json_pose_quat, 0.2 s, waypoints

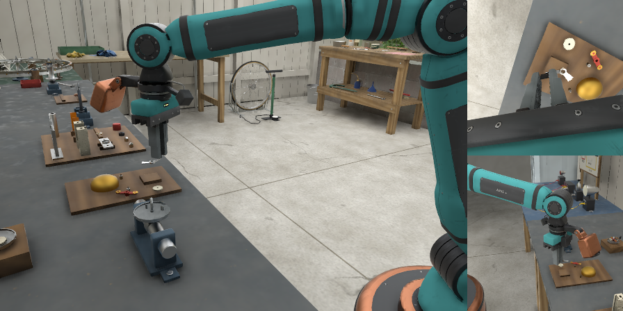R 727 355 75, 0 0 -100, -11 99 0, 14. Camera 230 903 356, 46 -81 -37, -87 -50 2
{"arm": {"position": [0.727, 0.355, 0.075], "rotation": [0.001, -0.056, 0.998, 0.000], "gripper": 0.014}}

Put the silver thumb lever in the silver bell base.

{"arm": {"position": [0.693, 0.386, 0.108], "rotation": [0.000, -0.029, 1.000, 0.000], "gripper": 0.009}}
